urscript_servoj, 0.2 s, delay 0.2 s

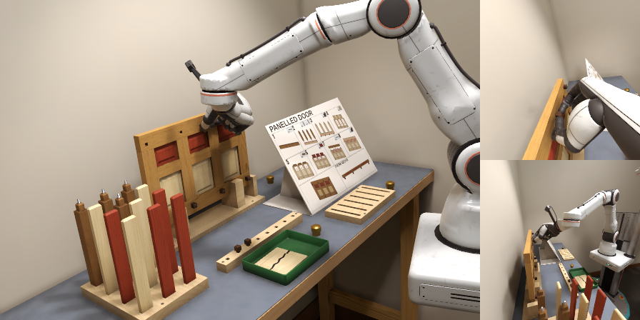R joints -7 22 93 -89 78 145, 757 -136 289, 70 -31 -65, -38 -93 3, 0, tips 24 52 154, 26 81 157, 9 64 89, -14 61 79, -31 60 72. Torso joints 471. Base. Camera 99 1050 610, 42 -85 -30, -91 -41 -11
servoj([-0.1268, 0.3839, 1.6148, -1.5468, 1.3530, 2.5294])
rq_move(255)
set_thumb([0.024, 0.052, 0.154])
set_index([0.026, 0.081, 0.157])
set_middle([0.009, 0.064, 0.089])
set_ring([-0.014, 0.061, 0.079])
set_little([-0.031, 0.060, 0.072])
set_torso([0.471])
set_base([0.000, 0.000, 0.0000])

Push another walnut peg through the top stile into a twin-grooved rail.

servoj([-0.1210, 0.4074, 1.5827, -1.5445, 1.3504, 2.5199])
set_thumb([0.025, 0.058, 0.153])
set_index([0.027, 0.074, 0.153])
set_little([-0.030, 0.059, 0.072])
